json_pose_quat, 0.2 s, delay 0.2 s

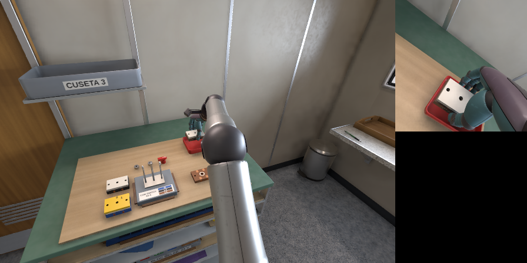R 757 -129 103, 1 10 -100, 100 7 2, 53, tips 15 11 125, 21 80 126, 4 79 126, -13 78 122, -28 75 110. Base. Camera 27 123 625, 78 -29 -55, -34 -94 0
{"arm": {"position": [0.757, -0.129, 0.103], "rotation": [0.029, -0.679, -0.732, -0.040], "gripper": 0.053, "thumb": [0.015, 0.011, 0.125], "index": [0.021, 0.080, 0.126], "middle": [0.004, 0.079, 0.126], "ring": [-0.013, 0.078, 0.122], "little": [-0.028, 0.075, 0.110]}, "base": [0.000, 0.000, 0.000]}

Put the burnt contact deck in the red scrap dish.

{"arm": {"position": [0.781, -0.162, 0.076], "rotation": [0.027, -0.680, -0.732, -0.041], "gripper": 0.039, "thumb": [0.015, 0.025, 0.124], "index": [0.021, 0.072, 0.125], "middle": [0.004, 0.074, 0.125], "ring": [-0.013, 0.077, 0.122], "little": [-0.028, 0.075, 0.109]}}
